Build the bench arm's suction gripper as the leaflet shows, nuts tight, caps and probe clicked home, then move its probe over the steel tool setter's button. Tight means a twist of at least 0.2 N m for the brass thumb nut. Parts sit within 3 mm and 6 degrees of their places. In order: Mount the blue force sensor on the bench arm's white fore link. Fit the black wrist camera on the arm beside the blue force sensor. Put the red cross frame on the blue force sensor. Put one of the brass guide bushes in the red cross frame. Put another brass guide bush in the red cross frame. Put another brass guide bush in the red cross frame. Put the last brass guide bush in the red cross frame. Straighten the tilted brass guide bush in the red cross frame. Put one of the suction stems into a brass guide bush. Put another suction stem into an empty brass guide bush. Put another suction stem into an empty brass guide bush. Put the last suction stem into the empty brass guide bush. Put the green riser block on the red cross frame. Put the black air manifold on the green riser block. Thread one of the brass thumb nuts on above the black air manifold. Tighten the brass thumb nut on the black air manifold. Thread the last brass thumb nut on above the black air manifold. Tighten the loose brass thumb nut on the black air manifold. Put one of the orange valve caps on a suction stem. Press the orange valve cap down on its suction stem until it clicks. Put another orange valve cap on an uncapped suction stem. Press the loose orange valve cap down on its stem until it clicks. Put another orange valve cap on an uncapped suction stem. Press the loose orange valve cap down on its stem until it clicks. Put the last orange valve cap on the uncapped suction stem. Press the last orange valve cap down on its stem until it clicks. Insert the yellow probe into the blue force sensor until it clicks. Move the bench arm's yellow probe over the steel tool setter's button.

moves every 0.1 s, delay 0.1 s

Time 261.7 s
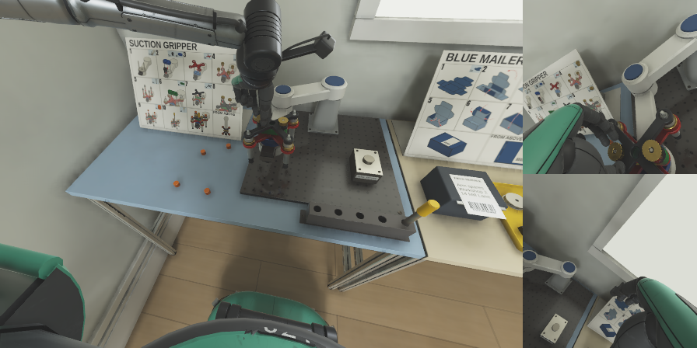C553 R572496321500600500520500598096t515488623i521606624m504606625r487607622l472604602e610510259 L498572350502600500543500410027t515474624i524432626m506432625r490460566l479461560e427505304 E511545

L501501500500444502500
L501501499499447501500e547506507
L501503499499453501500e540505503
L500501500499468501500e528501500
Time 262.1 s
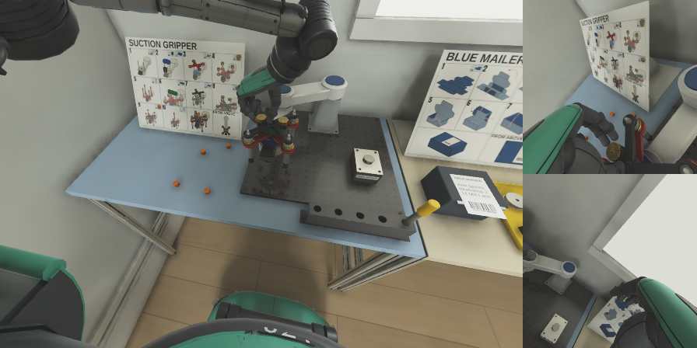C553 R572496321500600500519500598096t515488623i521606624m504606625r487607622l472604602e610510259 L498572350501600501590499457027t515474624i524432626m506432625r490460566l479461560e442506306 E511545

L500500500499485501500
hold
L500500499500500500500
hold
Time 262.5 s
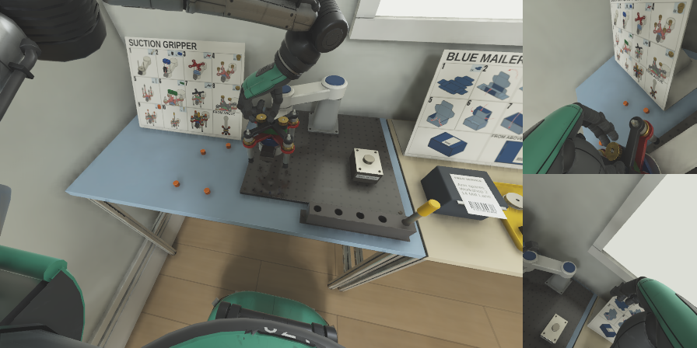C553 R572496321500600500519500598096t515488623i521606624m504606625r487607622l472604602e610510259 L498573350500600500597500477027t515474624i524432626m506432625r490460566l479461560e450506306 E511545

Li500501500m500501500
L500499500500501500500t500494500i500506500m500506500
L500499500500502500500t500490500m500510500
L500500499500503500500t500495500i500506500m500505500
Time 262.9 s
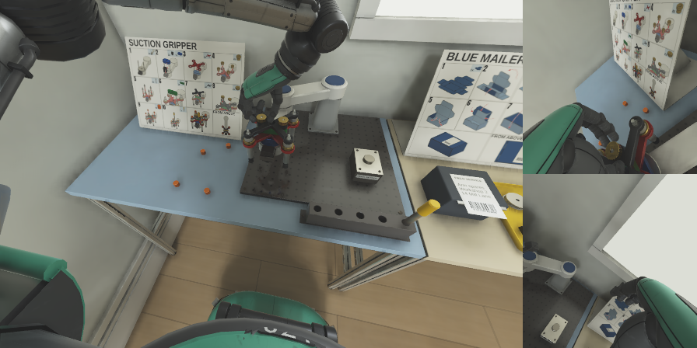C553 R572496321500600500519500598096t515488623i521606624m504606625r487607622l472604602e610510259 L498573350500600500597500475020t515471625i524436626m506436626r490460566l479461560e450506306 E511545

L500500499500505500500t500499499i500502499m500501499
L500500499500508500500t501487495i499508497m499506496r500500499l500500498
L500500500500511500500t502475490i498513495m499512494r500500497
L500500500500515500500t502473490i497514495m499513494l501500497
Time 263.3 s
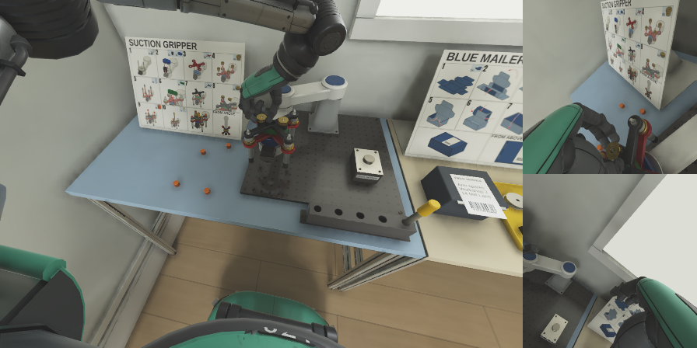C553 R572496321500600500519500598096t515488623i521606624m504606625r487607622l472604602e610510258 L498573349500600500593500464017t516469624i524437625m506437625r490460564l478461558e448505306 E511545

L500499500500518500500t501479493i498511496m500510496r500500497
L500499500500520500500r500500497l501499497e487493497
L500499500500519500500i498512496
L500500500500518500500t501478492r500500497l500500498
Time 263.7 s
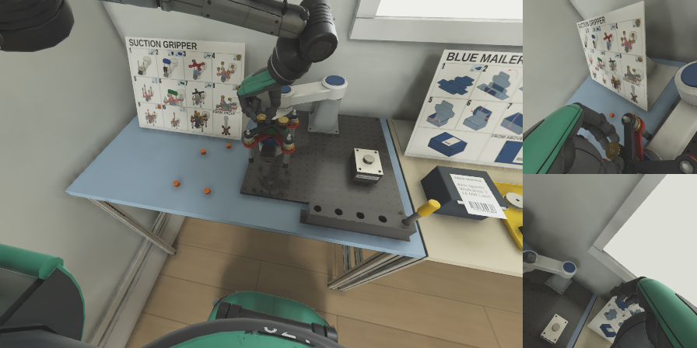C553 R572495321500600500519500598096t515488623i521606624m504606625r487607622l472604602e610510259 L498573350500600500582500443017t516469624i524437625m506438625r490460561l479460555e444504306 E511545

L500500500500517500500i498512496m500510496r500499497l500500498
L499500500500517500500t500477492i498513496l500500498
L499500500500517500500t500477491m500511495r500499498l500499498
L500500500500512500500t500476491r500499498l500499498e490496497
